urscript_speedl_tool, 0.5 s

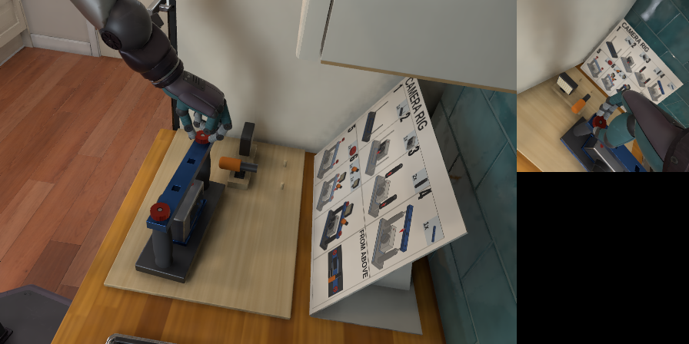R -55 477 612, 0 100 0, 100 0 7, 20, tips 16 30 124, 23 64 125, 7 65 125, -10 41 57, -21 40 53. Camera 643, 7 68 73, 99 -10 0

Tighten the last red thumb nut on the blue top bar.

speedl(in_tool([-0.001, -0.002, 0.001, 0.01, 0.00, 0.45]), a=5)
rq_move(242)
set_thumb([0.000, 0.000, 0.000])
set_index([0.000, 0.000, 0.000])
set_middle([0.000, 0.000, 0.000])
set_ring([-0.001, 0.005, -0.002])
set_little([-0.001, 0.002, -0.004])
